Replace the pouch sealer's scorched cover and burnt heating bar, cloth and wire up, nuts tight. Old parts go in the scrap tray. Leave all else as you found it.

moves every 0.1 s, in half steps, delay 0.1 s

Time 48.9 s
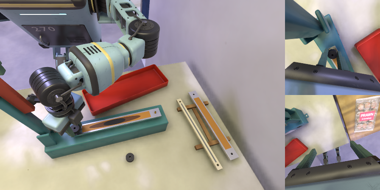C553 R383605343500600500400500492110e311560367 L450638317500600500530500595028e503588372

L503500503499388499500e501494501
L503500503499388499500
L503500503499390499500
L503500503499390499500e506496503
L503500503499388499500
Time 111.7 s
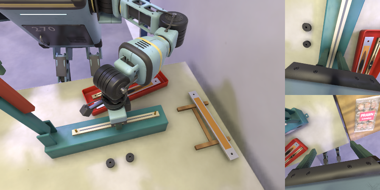C553 R384605343500600500400500492110e311560367 L483643326500600500473500596029e527591389

L506458500
L517446500500498500503
L540458504500490500500
L559478507500480500500
L569492509500472500500
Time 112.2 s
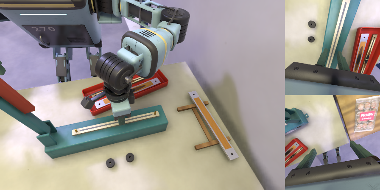C553 R383605343500600500400500492110e311560367 L487633327500600500470500595032e529588391

L572498509500466500504e526494530
L572500509500462500500
L575500509501460499500
L575500509501462499500
L572502509499462499504
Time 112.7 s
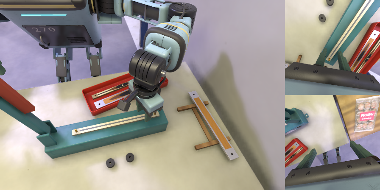C553 R384605343500600500400500492110e311561367 L507632330499600500441500581036e536587400

L569500509499462499500
L572498509500462500500
L572500509500462500500e514494523
L572500509500462500505
L572498509499462499500
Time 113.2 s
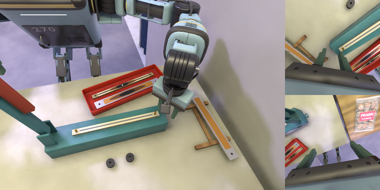C553 R384605343500600500400500492110e311561367 L527632332499600500416499554040e540588407

L572502509500462497500
L572500509501464499500
L572500509500464500504
L572500509499462499500
L572500509499462499500
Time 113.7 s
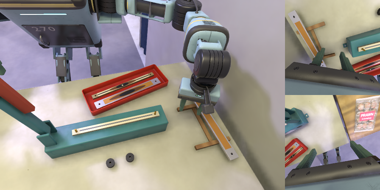C553 R384605343500600500400500492110e311560367 L546632335500600500402500521049e542588410

L572500509500462500500
L572500509501462499504
L569504509501462499500e493494487
L561510509499464499500e496494487
L540514504499470499500
